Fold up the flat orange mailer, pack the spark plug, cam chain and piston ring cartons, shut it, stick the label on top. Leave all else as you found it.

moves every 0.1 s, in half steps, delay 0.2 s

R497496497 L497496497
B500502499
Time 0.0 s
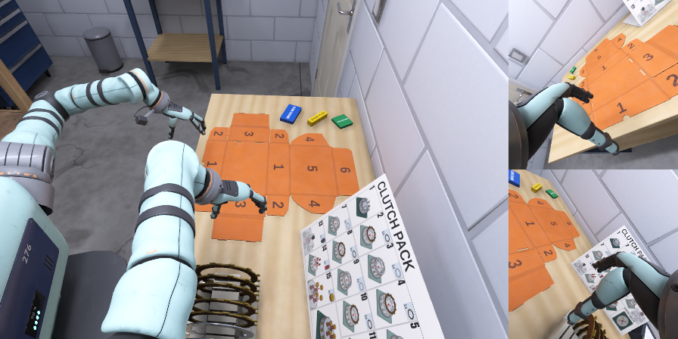C550 R493628334500600500598500520081t513490603i518589604m503590605e475569255 L450649416500600500402500480081t513510603i518411604m503411605e357626420

B499507498
B497515496
R497498503 B495522494
B494529492
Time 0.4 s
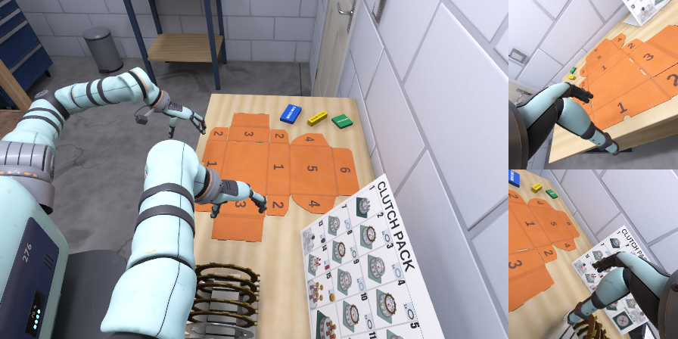C550 R492628334500600500598500519081t513490603i518589604m503590605e474569256 L450649417500600500402500481081t513510603i518411604m503411605e357626422

B493536490
B492542488
B491548487
B490553485
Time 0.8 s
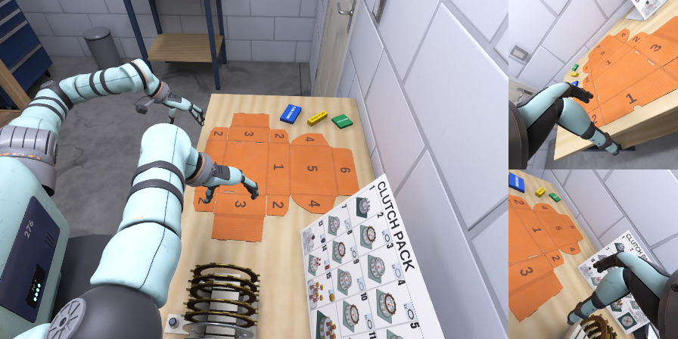C550 R488628345500600500599500517081t513490603i518589604m503590605e469569265 L448649429500600500401500483081t513510603i518411604m503411605e355626434

L498498501 B490557484
B489561483
B488565482
B488567481
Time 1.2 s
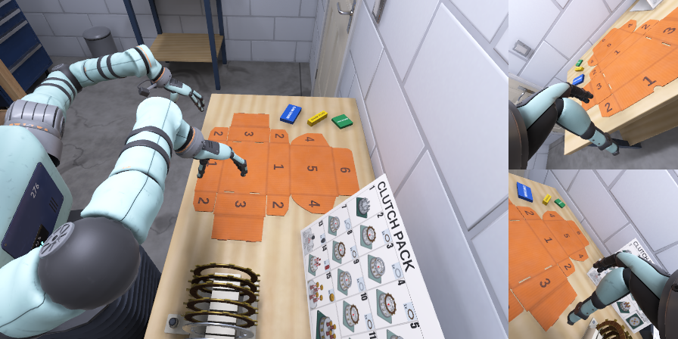C550 R482628362500600500599500512081t513490603i518589604m503590605e459569283 L446649448500600500401500488081t513510603i518411604m503411605e353626456

B488569481
B487570480
B487570480
B487569481
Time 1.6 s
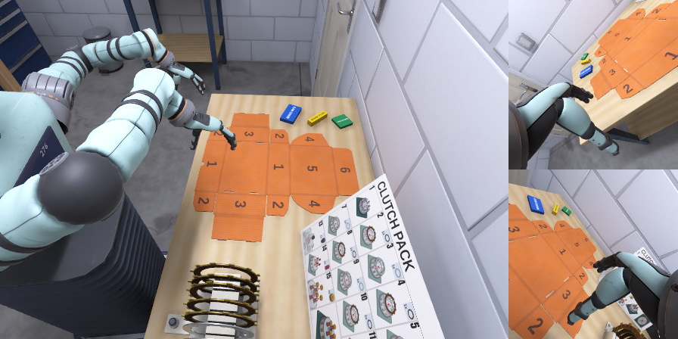C550 R475628385500600500600500506081t513490603i518589604m503590605e448569307 L444650473500600500400500494081t513510603i518411604m503411605e352626485

B488568481
B488566481
B488563482
B489559484
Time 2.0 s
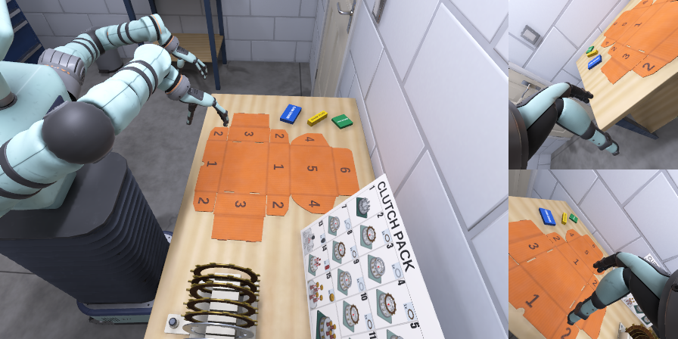C550 R469628408500600500600500500081t513490603i518589604m503590605e438569331 L444649497500600500400500500081t513510603i518411604m503411605e353626516

B490554485
B491550486
B492544488
B493538490
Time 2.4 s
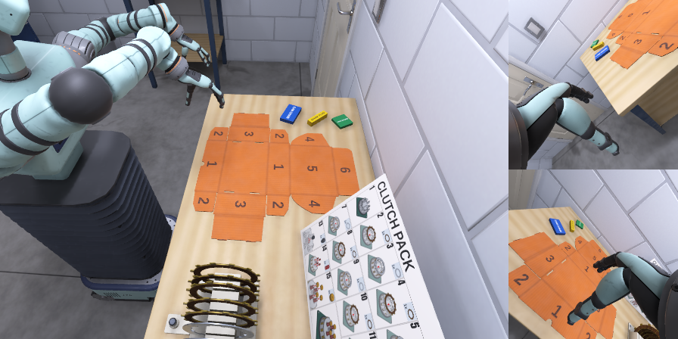C550 R466628428500600500600500495081t513490603i518589604m503590605e430569353 L445650518500600500400500505081t513510603i518411604m503411605e355625542

B494531491
B495525493
B497518495
B498510497
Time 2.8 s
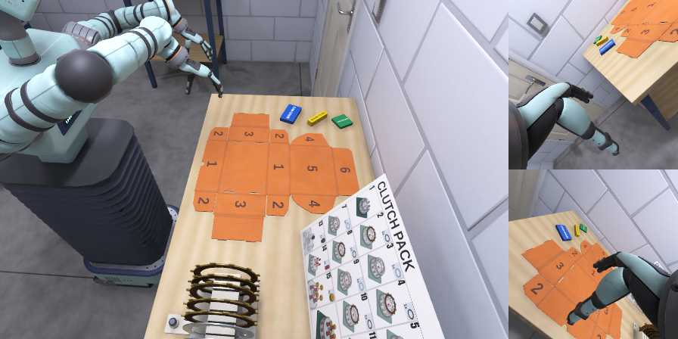C550 R464628440500600500600500492081t513490603i518589604m503590605e426569367 L446650531500600500400500508081t513510603i518411604m503411605e357625559

hold
hold
hold
hold
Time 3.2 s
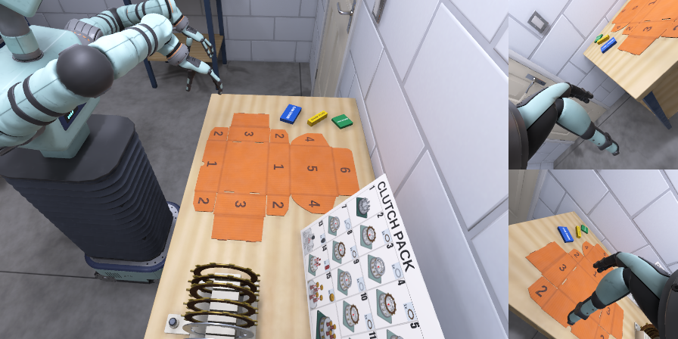C550 R464628443500600500600500492081t513490603i518589604m503590605e425569372 L446650534500600500400500509081t513510603i518411604m503411605e358625564

hold
hold
hold
hold
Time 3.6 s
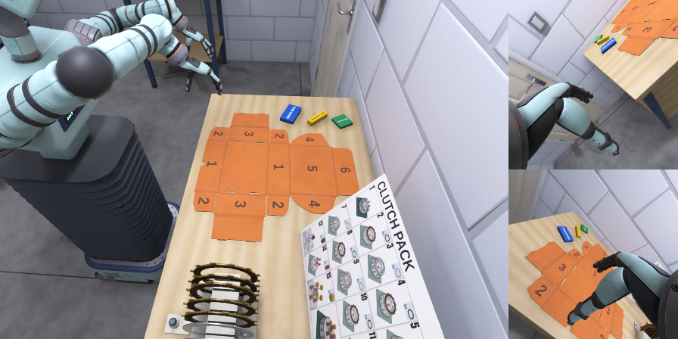C550 R464628443500600500600500492081t513490603i518589604m503590605e425569372 L446650534500600500400500508081t513510603i518411604m503411605e358626564

hold
Lm500502500
Li498500500m500517498
Li496500500m500540486
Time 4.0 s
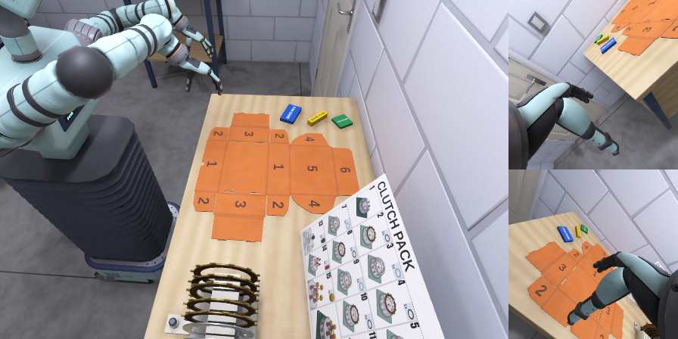C550 R464628442500600500600500492081t513490603i518589604m503590605e425569372 L446649534500600500400500509081t513510603i518411604m503411605e358626564

Li496500500m501548466
Li497500500m502535461
Lm502515471
hold
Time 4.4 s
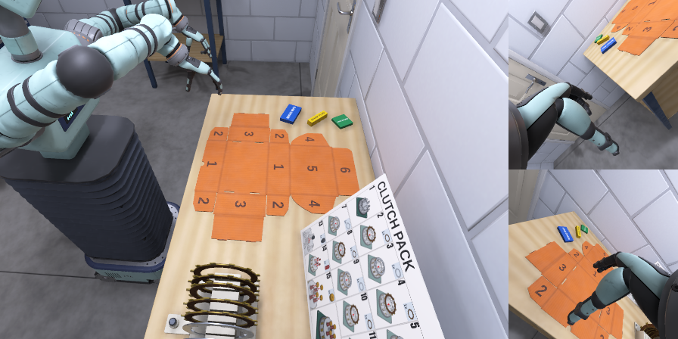C550 R464628443500600500600500492081t513490603i518589604m503590605e425569372 L446650534500600500400500509064t513510603i514411604m504456584e358626564

Lm500501495
hold
Rm500498500
Ri498500500m500483498
Ri496500500m500460486
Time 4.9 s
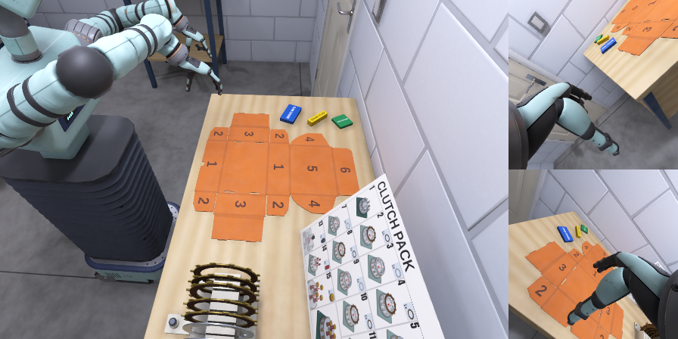C550 R464628443500600500600500492081t513490603i518589604m503590605e425569372 L446650534500600500400500509061t513511603i513411604m505464562e358626564

Ri495500500m501452466
Rm502465461
Rm502485471
hold
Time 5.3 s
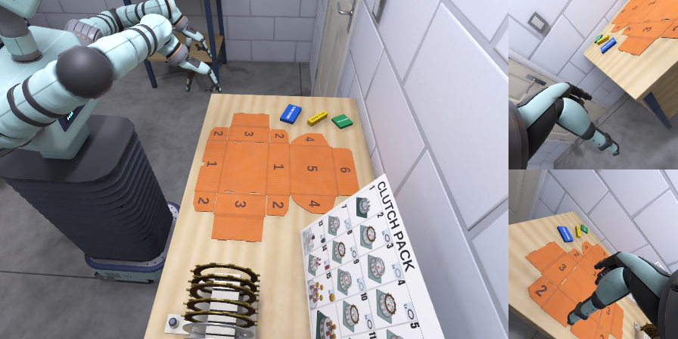C550 R464628443500600500600500492064t513490603i514589604m504544584e425569372 L446650534500600500400500509061t513511603i513411604m505464562e358626564

Rm500499495
hold
R496498498501500502500
R491502502507502505500
R485508507513504512500e506512495
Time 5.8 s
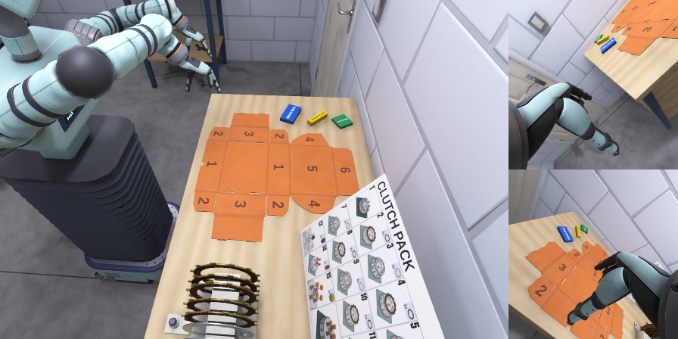C550 R464628443500600500600500492060t513490603i513587604m505537563e425569372 L446650534500600500400500509061t513511603i513411604m505464562e358626564

R478514514523508520500e508516491
R470516520533512530500e511524485
R462514527541516539500e513530481
R459508532549522548500e513536473
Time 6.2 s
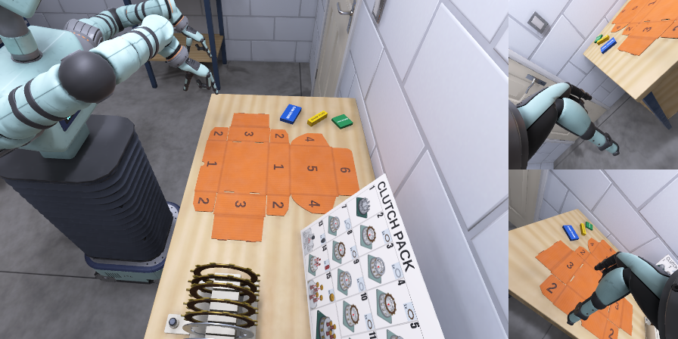C550 R461630445491599510599510489060t513489603i513587604m505536562e426571370 L446649534500600500400500509061t513511603i513411604m505464562e358626564

R456498538555530555500e518544469
R454482542562536566500e514550464
R460464542568542576500e513558460
R474442538572550584500e509564452
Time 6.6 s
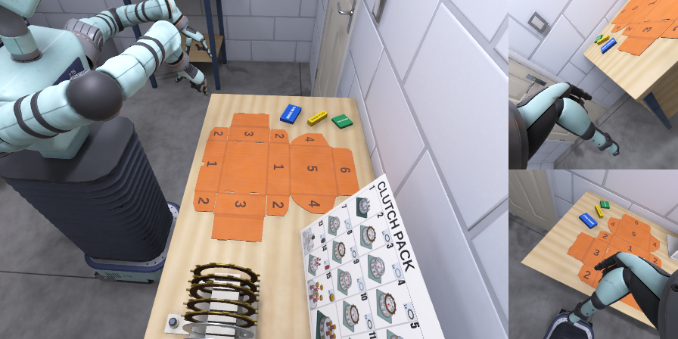C550 R452632454464581547586548483060t513489603i513587604m505536562e429579364 L446649534500600500400500509061t513511603i513411604m505464562e358625564

R495422525574558595500e507568452
R521406509575562607500e500572445
R551398485575564615500e496576446
R583402458575566625500e489580444
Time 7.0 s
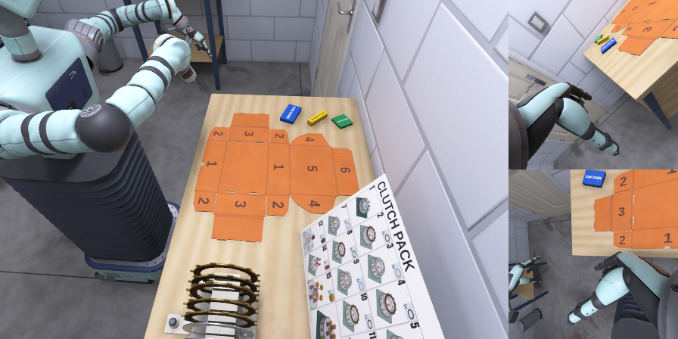C550 R446619464460517590535594498060t513489603i513587604m505536562e430591355 L446650534500600500400500509061t513511603i513411604m505464562e358626564

R611418426575566633500e482582442
R630442394576564638500e475580443
R642474365577560639500e469580445
R644504339578560634500e463574445
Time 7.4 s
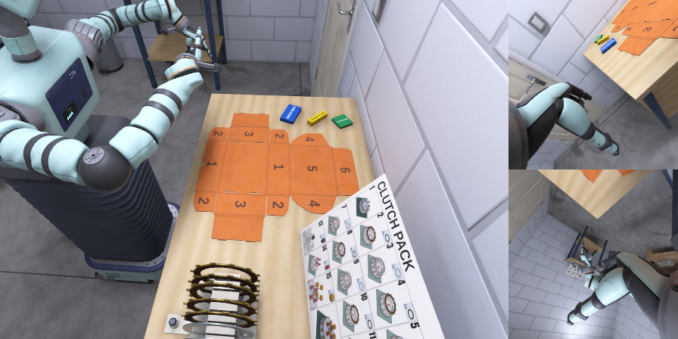C550 R466597456525454585461576552060t513489603i513587604m505536562e428606342 L446649534500600500400500509061t513511603i513411604m505464562e358626564

R636534318576564619500
R619556303567568606500e454558450
R591576298556566597500e452546454
R556596304548560590500e452542457
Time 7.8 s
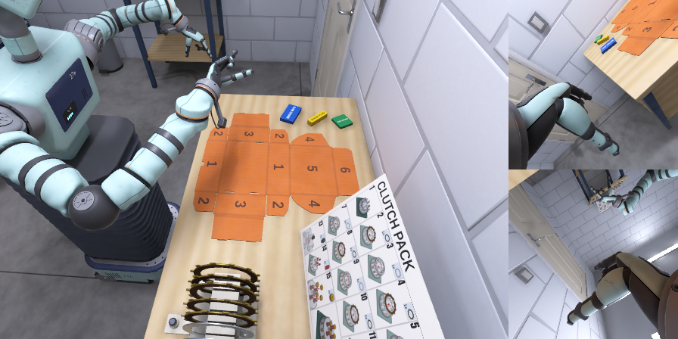C550 R499598421592481534463486592060t513489603i513587604m505536562e420621330 L446650534500600500400500509061t513511603i513411604m505464562e358626564

R524606319543554587500e452538459
R492608341536546582500e453532464
R468604364532536578500e454524468
R450594390530528572500e457518471
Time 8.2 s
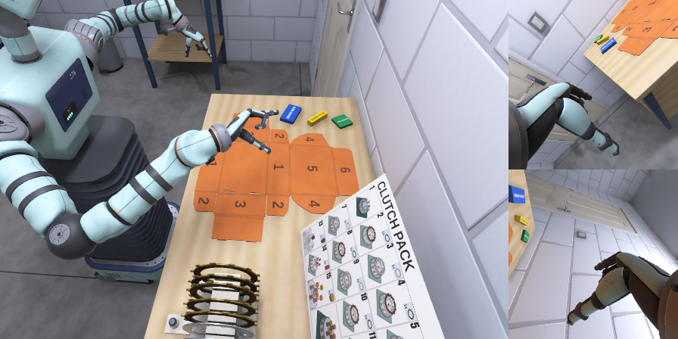C550 R513620378590544495529448580060t513489603i513587604m505536562e409629319 L446649534500600500400500509061t513511603i513411604m505464562e358626564

R437578411526522564500e461514476
R433562431523514557500e465510477
R435548445519508550500e470506481
R439536457517506541500e474504485
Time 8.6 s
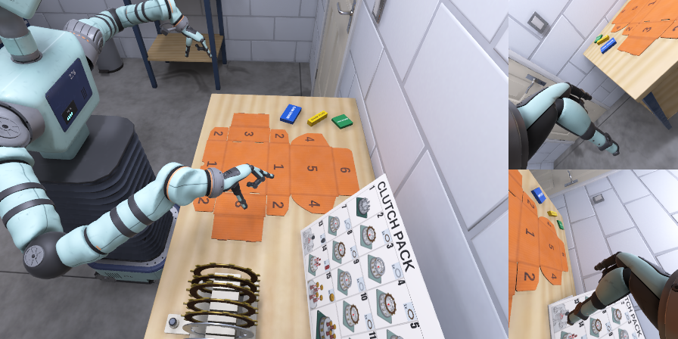C550 R502642353553585494571460558060t513489603i513587604m505536562e399633312 L446649534500600500400500509061t513511603i513411604m505464562e358626564

R447524469513504534500e477502488
R455514478509500526500e484500490
R467510486507500518500e489500493
R482504492506500510500e495500497
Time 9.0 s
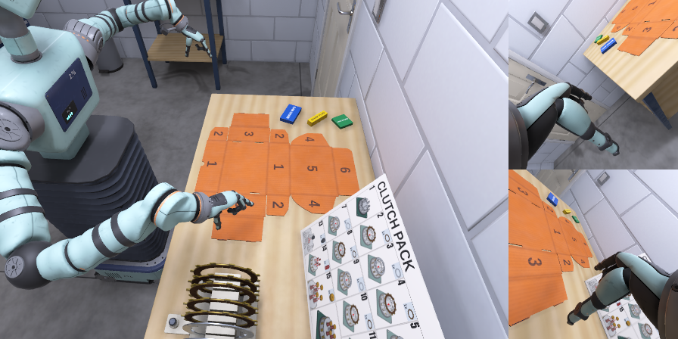C550 R488652344524597505583477550060t513489603i513587604m505536562e392635308 L446649534500600500400500509061t513511603i513411604m505464562e358626564

R490498495
R496498498
hold
hold
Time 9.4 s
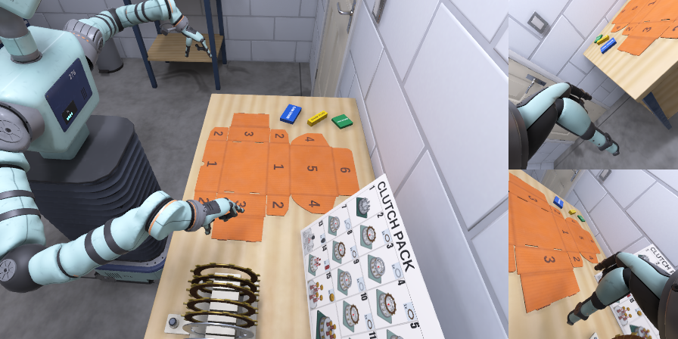C550 R483653342515598509585482549060t513489603i513587604m505536562e390634307 L446649534500600500400500509061t513511603i513411604m505464562e358626564

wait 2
R497496500
R496494498
hold
R497496500
hold
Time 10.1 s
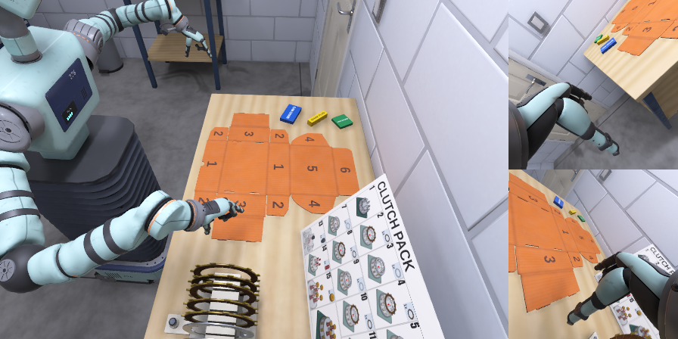C550 R483653342515598509585482549060t513489603i513587604m505536562e390634307 L446649534500600500400500509061t513511603i513411604m505464562e358626564

hold
R497504500t500504501i500496501 L513504484499508498500t500496501i500504501
R499512498t500508500i500490496 L528510465499516496500t500492501i499509500
R499518498t500511496i500488491 L544518449498520494500t500489496i500512494
R499522498t500513490i500490489 L556522439498520494500t500487490i500514488e567510495
R497528497498500501500t500513487i500491488 L561524432496520493500t500488487i500511487
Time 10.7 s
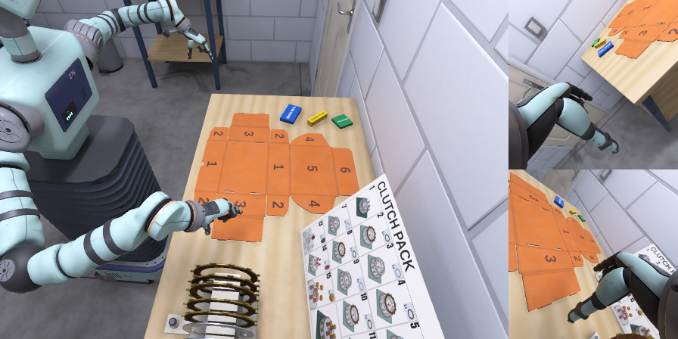C550 R483655342515598509585482549054t513493604i513582606m505536562e390635307 L450651530501600499401501514055t513507604i513416605m505464562e361626564

R497534497t500511490i500497494 L562526431496520493500t500490489i500509492
R497536497t499504495i500497497 L562526431496520493500t500496494i500503497
R497538497t500503498i501497499 L561526430498520491500t500497497i500503499e576552466
R496540498t500503499i500499500 L561526430499522493500t500498499i501503499e577558458
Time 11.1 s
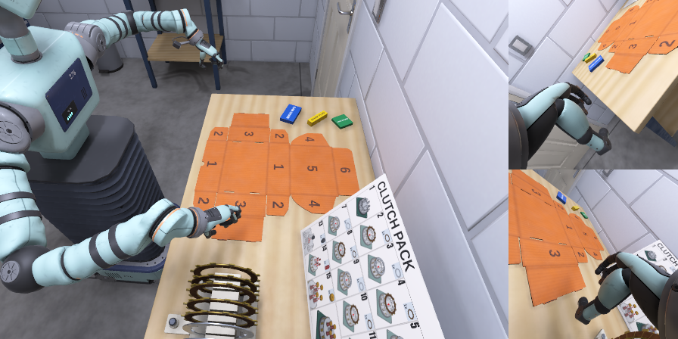C550 R483661342514599508585483550031t513509593i513568592m505536562e389638308 L463657516505600497404505529031t513492593i513432592m505464562e377628562

R499540498t501510498i501493498m500500498 L562526431498522494500t500493499i501508498m500500498
R497540500t500503499i500498499m501500500 L562526431496520493500t500498500i500501500m500499500
R497538503t501506499i501493498m500500498 L562526428496520493500i500498501m500500501
R497536503t500496501i500502501m500500501 L561528430496520493500m500500501
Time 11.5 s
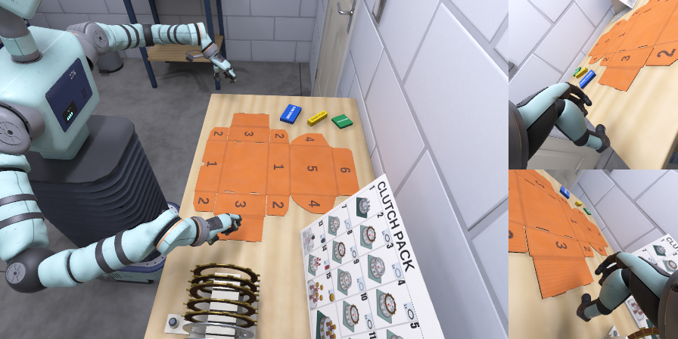C550 R483671341514599508585483550025t513514591i513566591m505536562e387643310 L477664501508600495410509544025t513487590i514437591m505464562e393638554

R498532501 L558532432496520493500
R498524501 L543546445499518493500
R497520503t500498500 L527560461499516493500
R495516504 L512556477498510494500
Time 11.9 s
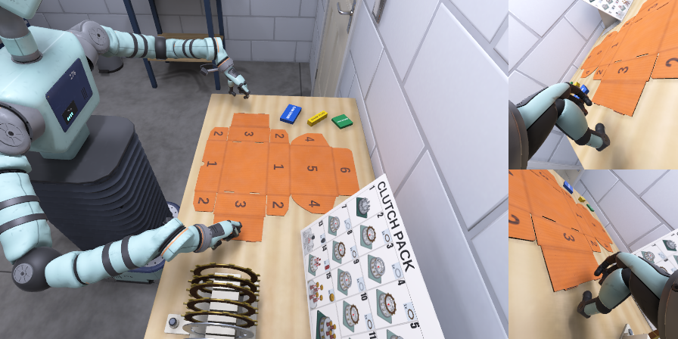C550 R483679341515599508585483550022t513515591i514564591m505536562e386647312 L491671486511599491419514556025t513487590i514435592m505464562e407647541

R497510503 L501542489
L497522497
R498498501 L498506501500500500500
hold
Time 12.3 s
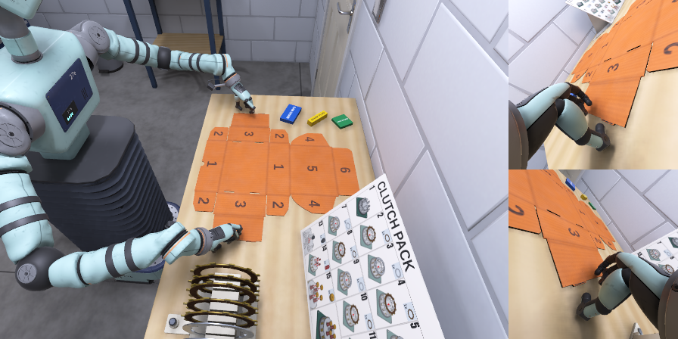C550 R483684342515599508585483550025t513513591i514565591m505536562e386649313 L495683480514598489424517562025t513487590i514435592m505464562e408653535

hold
hold
R502496511 L498496494
R503496521 L498496486e505508488
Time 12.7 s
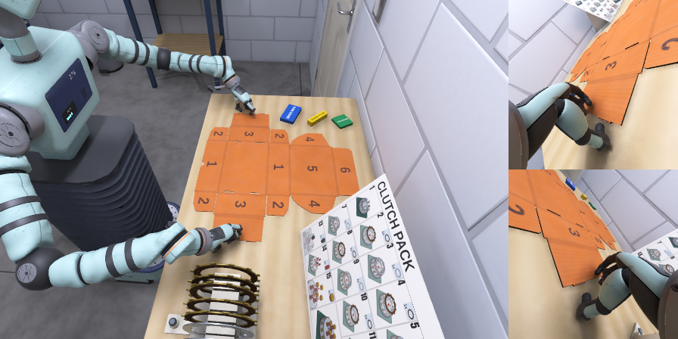C550 R483684342515599508585483550025t513513590i514565591m505536562e386649313 L494684480513599489424517563025t513486590i514435592m505464562e408654534

R502496524 L498496483e505510485
R500496521 L497496481
R497496515 L495496485
R496494511 L495494491t504499500
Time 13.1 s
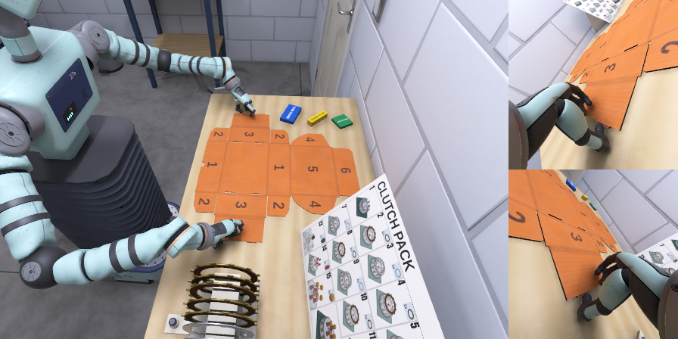C550 R484683345514599508585484550026t511513591i514565591m505536562e387649314 L495683477513599490424517563026t511487591i514435592m505464562e409655533

R489490512499500498500t506501500 L487490498503500500500t506499500
R476486515494500500500t508502499 L474486501504500499500t508498499
R457484521e477502491 L456484507504500499500t509498499
R443486525497500500500t509503498 L442486513503498500500t509497499
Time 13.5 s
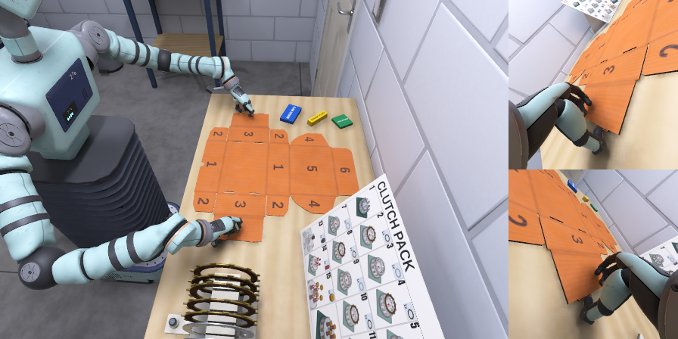C550 R482682347515599506585484550027t508511591i514565591m505536562e387649313 L493682477513599491424516563027t508489591i514435592m505464562e408654533

R438486529497502500500t510503498 L436488515503498500500t510497498
R438490529497502503500t510504498 L437490512503500500500t511496498
R451490526498500501500t510503498 L451490508503500500500
R469490522497500500500t511504498 L467490499503498500500t511496498
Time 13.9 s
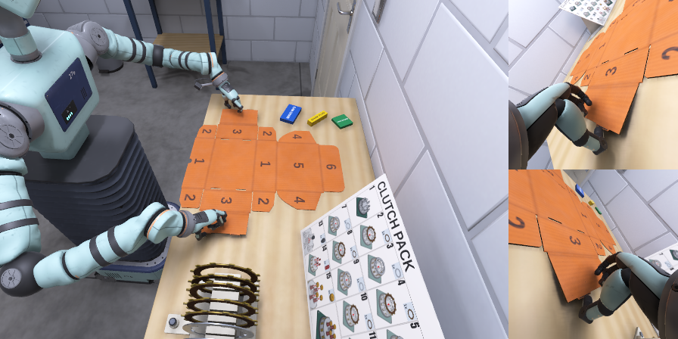C550 R471680351515599503585486551026t510512591i514565591m505536562e379649310 L481680481514599495424514564027t509489591i514435592m505464562e401653540

R486482520493502501500 L482482492507498502500t512496497
R494476521489502502500t512503498 L491474484511498501500
R498472525486502502500 L493472477514498498500t513496497
R499472527486502502500t513503498 L495472473514498498500
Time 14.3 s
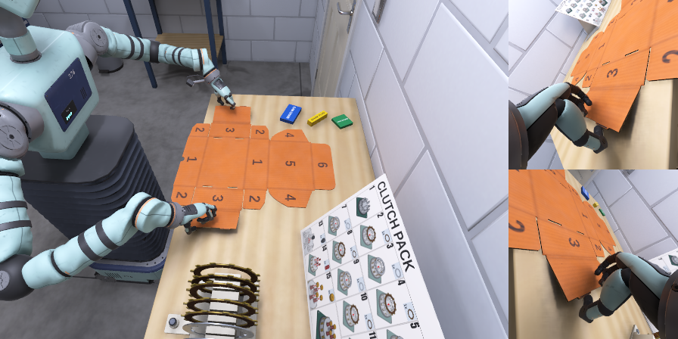C550 R465677353514599497585489552025t510513590i514565591m505536562e376647307 L476677482514599500424511565025t510487590i514435592m505464562e397650544

R499474530486502502500t513503498 L495476470513498500500
R500480531486502502500 L495482470513498500500t511499499
R502486530489500502500t511501499 L495486470513500500500
R501490528490500501500 L497490471513500500500t509502500
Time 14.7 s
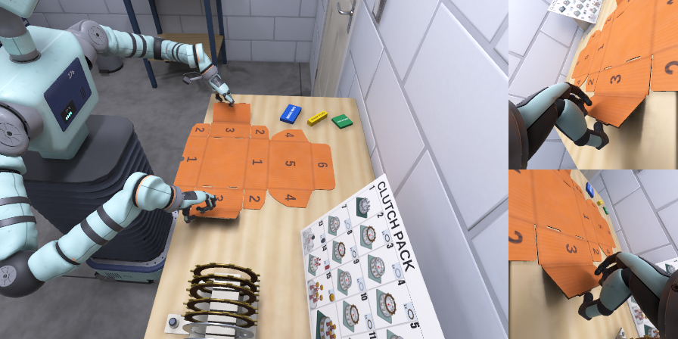C550 R465670357513598485585497552023t512516589i514566591m505536562e382643307 L475670479516598512424504565022t513483589i514435592m505464562e404646543

R500494524490502501500t509498500 L498494476510498499500
R499498517493502501500t507497501 L496498483507498499500t507503501
R497506500502502499500t506496501 L496506501497498500500t506504501
R494516481513500497500 L497516518487500500500t505505502
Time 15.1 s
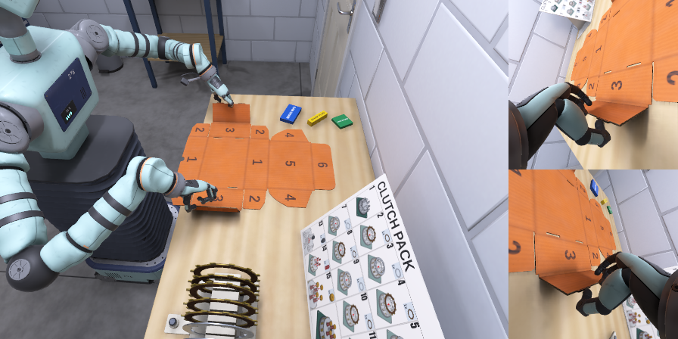C550 R466667362512597477585502552021t516517588i514566591m505536562e389640310 L475667474516597520424499565021t516483589i514435592m505464562e411644539

R492526472517500498500t505496501 L497524527484500500500e459524520
R492528472517502498500t505496501 L497528527482498500500t505504501
R495528478516502497500 L498530525482498500500
R497526481516500497500 L500526521486500499500t506502500
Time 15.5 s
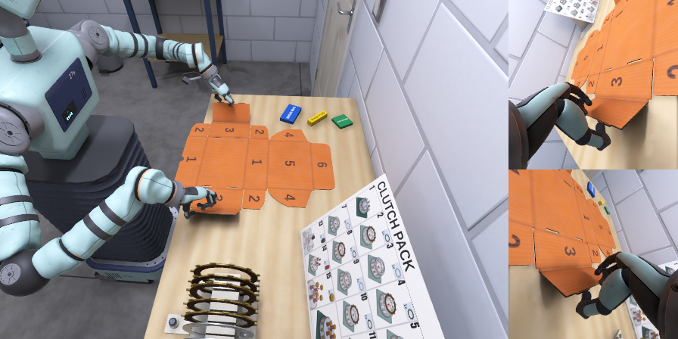C550 R465670357512598487585496552025t515513590i514566591m505536562e383642307 L475670479515598511424504565026t514487590i514435592m505464562e405647543

R496514480t505499500 L498512520492500499500t506501500
R497494479504502499500 L501494520494498500500t505500500
R511466485504502499500t501500500e507490499 L513466515494498500500t501499500
R529446494506500498500t496501500 L528446502494500500500t496498500
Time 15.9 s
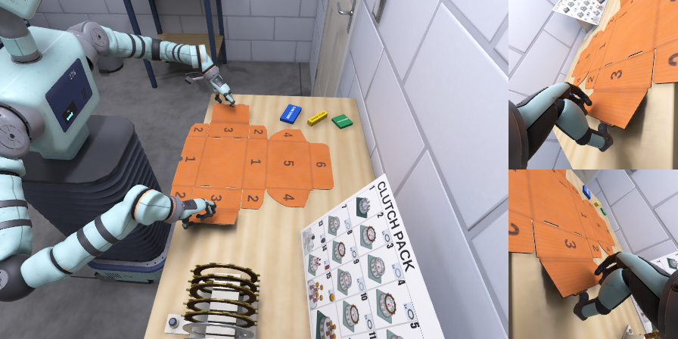C550 R465674353513599494585492552027t518512590i514566591m505536562e378643306 L476674483514599503424509565027t518489591i514435592m505464562e400648545

R556456510507500499500t495502500 L554456483494500500500t494498500
R578476523507502499500 L574476466493500501500
R587492531507500499500t497501500 L583492455493500501500
R588500535506500498500 L582500451494500500500e564512430
